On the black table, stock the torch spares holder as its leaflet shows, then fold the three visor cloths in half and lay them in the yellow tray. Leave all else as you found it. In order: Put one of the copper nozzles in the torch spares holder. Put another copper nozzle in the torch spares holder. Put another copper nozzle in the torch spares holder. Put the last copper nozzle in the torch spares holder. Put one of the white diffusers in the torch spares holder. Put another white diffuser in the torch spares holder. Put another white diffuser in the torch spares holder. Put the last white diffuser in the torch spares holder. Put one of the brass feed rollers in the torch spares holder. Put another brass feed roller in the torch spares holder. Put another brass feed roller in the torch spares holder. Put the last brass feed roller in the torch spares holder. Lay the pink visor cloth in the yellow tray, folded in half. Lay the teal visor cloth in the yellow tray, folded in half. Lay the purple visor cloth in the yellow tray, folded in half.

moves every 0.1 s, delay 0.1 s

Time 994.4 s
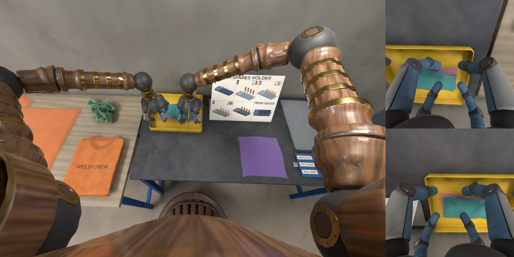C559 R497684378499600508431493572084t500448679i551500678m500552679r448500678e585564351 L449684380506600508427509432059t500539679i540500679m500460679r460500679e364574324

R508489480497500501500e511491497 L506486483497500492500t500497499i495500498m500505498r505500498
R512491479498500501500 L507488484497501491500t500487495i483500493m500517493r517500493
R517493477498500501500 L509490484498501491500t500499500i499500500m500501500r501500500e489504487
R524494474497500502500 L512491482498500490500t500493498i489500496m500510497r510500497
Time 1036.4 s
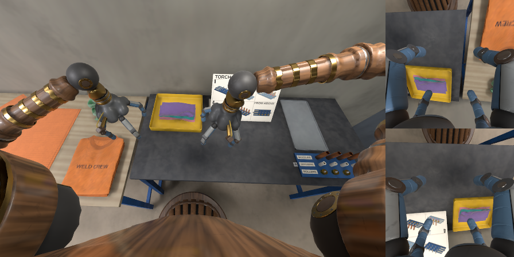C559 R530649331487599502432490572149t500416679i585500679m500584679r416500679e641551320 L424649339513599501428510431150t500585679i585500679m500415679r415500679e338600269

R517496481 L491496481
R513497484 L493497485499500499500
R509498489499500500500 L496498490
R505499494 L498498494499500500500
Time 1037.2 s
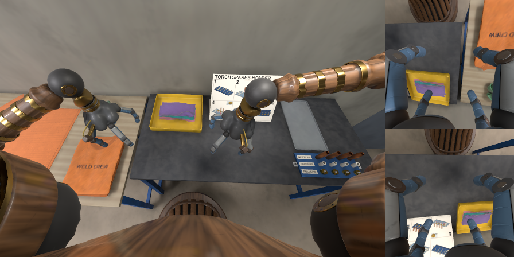C559 R538647323486599501432490573149t500416679i585500679m500584679r416500679e647550313 L420648331515599500428510431150t500585679i585500679m500415679r415500679e336600261

hold
hold
hold
hold
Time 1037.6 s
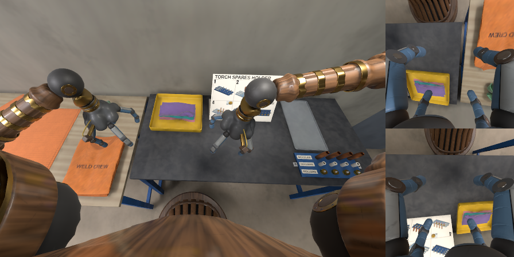C559 R538647323487599501432490573149t500416679i585500679m500584679r416500679e647550313 L420647331514599500428510431150t500585679i585500679m500415679r415500679e336600261

hold
hold
hold
hold
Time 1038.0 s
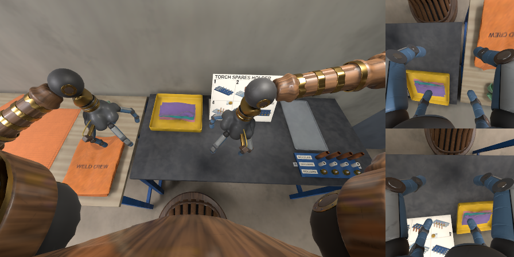C559 R538647323487599501432490573149t500416679i585500679m500584679r416500679e647550313 L420648331514599500428510431150t500585679i585500679m500415679r415500679e336600261

done
